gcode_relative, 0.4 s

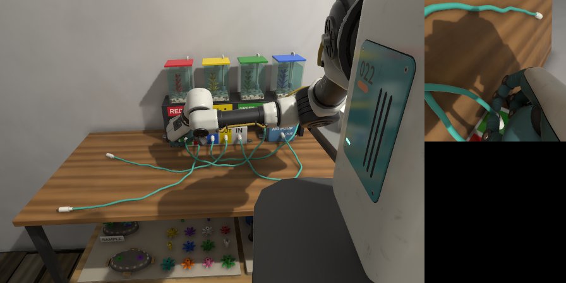R 402 -569 30, -8 -65 -75, 95 17 -25, 0, tips 20 36 105, 22 55 108, 7 45 63, -10 43 56, -22 42 51. Base. Camera 172 208 466, 15 -87 -48, -99 -15 -4

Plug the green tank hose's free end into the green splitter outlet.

G91 G1 X-0.1 Y11.4 Z-0.6 A0.0 B0.0 C0.0 S0.6
M100 (thumb) -1.2 -14.3 6.4
M100 (index) -2.3 16.7 5.6
M100 (middle) 0.0 -1.0 5.7
M100 (ring) 0.4 -1.5 7.0
M100 (little) 0.5 -1.8 5.7
M100 (base) 0.1 -0.2 0.0
